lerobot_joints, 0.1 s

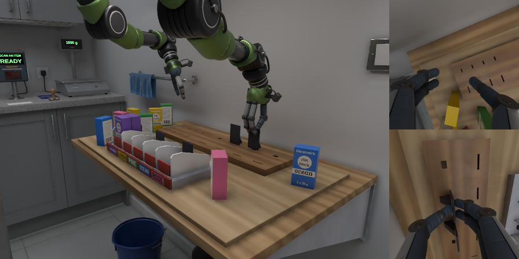R joints -20 31 51 -13 -51 -155, 648 -34 104, -14 0 -99, -99 0 14, 2, tips 0 -11 146, 12 8 147, -12 8 147. L joints 24 35 54 33 -106 38, 659 393 180, 30 -2 -95, -43 -90 -12, 56, tips 0 37 145, 12 -36 147, -12 -36 147. Torso joints 837. Base. Camera -72 -621 338, 60 76 -25, 78 -62 0
{"right_j1.pos": -19.5, "right_j2.pos": 30.7, "right_j3.pos": 50.7, "right_j4.pos": -13.0, "right_j5.pos": -51.4, "right_j6.pos": -155.4, "right_grip.pos": 1, "right_thumb_x.pos": 0.0, "right_thumb_y.pos": -10.7, "right_thumb_z.pos": 145.9, "right_index_x.pos": 11.5, "right_index_y.pos": 8.2, "right_index_z.pos": 147.1, "right_middle_x.pos": -11.5, "right_middle_y.pos": 7.7, "right_middle_z.pos": 147.2, "left_j1.pos": 23.8, "left_j2.pos": 35.2, "left_j3.pos": 54.5, "left_j4.pos": 32.8, "left_j5.pos": -105.8, "left_j6.pos": 38.3, "left_grip.pos": 44, "left_thumb_x.pos": 0.0, "left_thumb_y.pos": 37.0, "left_thumb_z.pos": 145.4, "left_index_x.pos": 11.5, "left_index_y.pos": -35.7, "left_index_z.pos": 146.6, "left_middle_x.pos": -11.5, "left_middle_y.pos": -35.8, "left_middle_z.pos": 146.6, "t1.pos": 836.8, "forward.pos": 0.0, "left.pos": 0.0, "turn_left.pos": 0.0}

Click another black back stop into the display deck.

{"right_j1.pos": -20.4, "right_j2.pos": 26.7, "right_j3.pos": 61.9, "right_j4.pos": -12.7, "right_j5.pos": -58.4, "right_j6.pos": -155.6, "right_grip.pos": 0, "right_thumb_x.pos": 0.0, "right_thumb_y.pos": 12.2, "right_thumb_z.pos": 132.9, "right_index_x.pos": 11.5, "right_index_y.pos": -7.8, "right_index_z.pos": 139.1, "right_middle_x.pos": -11.5, "right_middle_y.pos": -10.3, "right_middle_z.pos": 138.2, "left_j1.pos": 23.8, "left_j2.pos": 35.0, "left_j3.pos": 54.7, "left_j4.pos": 32.8, "left_j5.pos": -106.0, "left_j6.pos": 38.4, "left_grip.pos": 44, "left_thumb_x.pos": 0.0, "left_thumb_y.pos": 37.0, "left_thumb_z.pos": 145.6, "left_index_x.pos": 11.5, "left_index_y.pos": -35.8, "left_index_z.pos": 146.5, "left_middle_x.pos": -11.5, "left_middle_y.pos": -35.9, "left_middle_z.pos": 146.5, "t1.pos": 836.8, "forward.pos": -0.1, "left.pos": 0.0, "turn_left.pos": 0.0}
